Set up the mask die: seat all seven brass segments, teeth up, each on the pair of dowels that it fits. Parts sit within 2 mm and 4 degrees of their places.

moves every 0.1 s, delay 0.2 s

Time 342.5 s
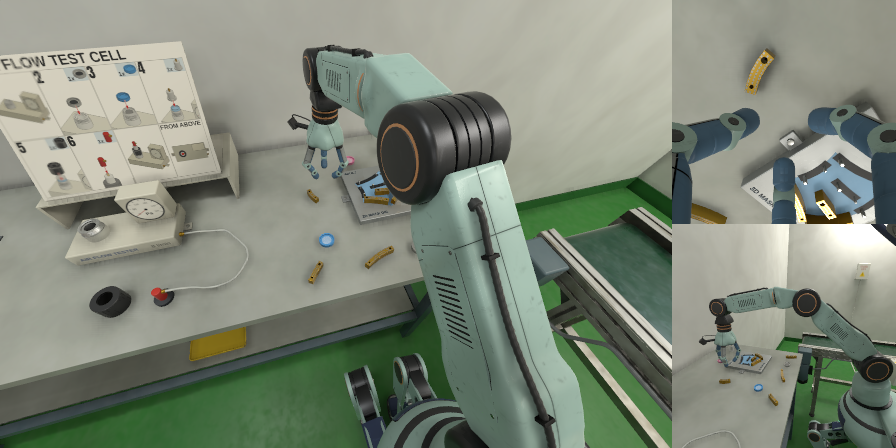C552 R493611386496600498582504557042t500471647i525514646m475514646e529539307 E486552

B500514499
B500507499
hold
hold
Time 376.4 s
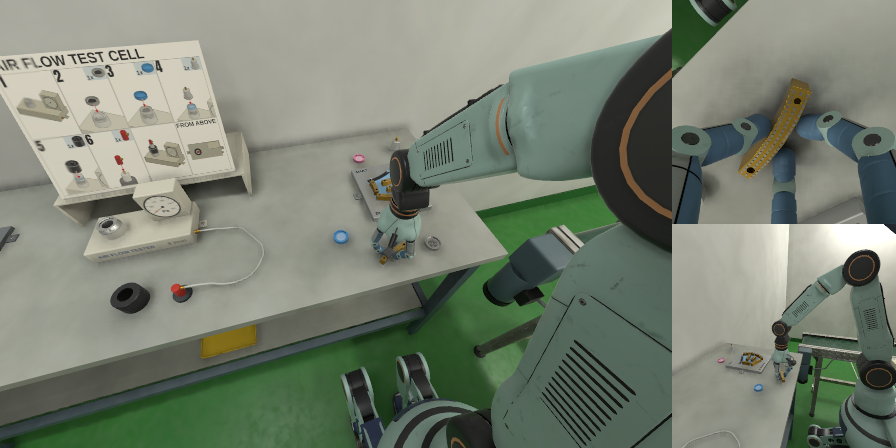C552 R534631334500600500442500581022t500481647i516509647m484509647e545510270 E486552

Ri495497500m505497500
Ri495497500m505497500
Ri495497499m505497499
Ri494497499m506496499
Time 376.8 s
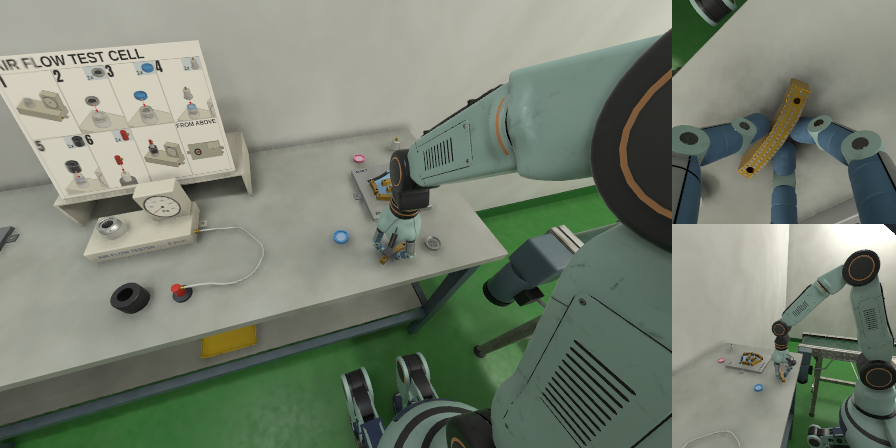C552 R534631334500600500442500581013t500479647i510506647m490506647e545510270 E486552

Rt500503499i497498498m503498498
Rt500509496i492495494m508495494
Rt500514494i485491489m515491489
Rt500514493i483490488m517490488
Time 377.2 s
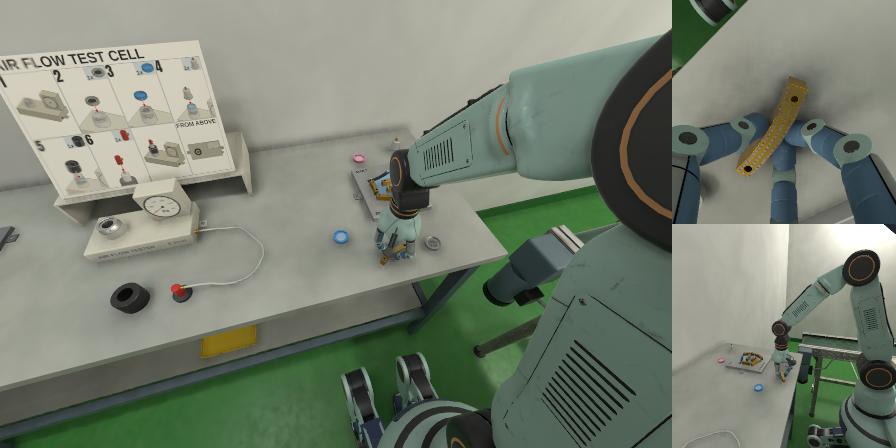C552 R534631334500600500442500581009t500479647i507504647m493504647e545510270 E486552

R500498500t500514494i484491489
R500491501500503500500
R500483502500508500500
R500475507500519500500
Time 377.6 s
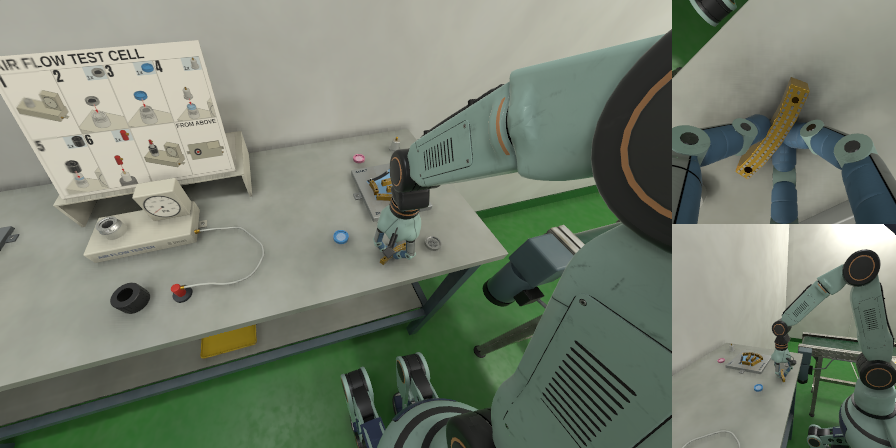C552 R534630334500600500442500582006t500481646i506504645m494504646e545510270 E486552

R500472513500530500500
R500474520500537500500
R500479526500539499500
R501485529500540499500
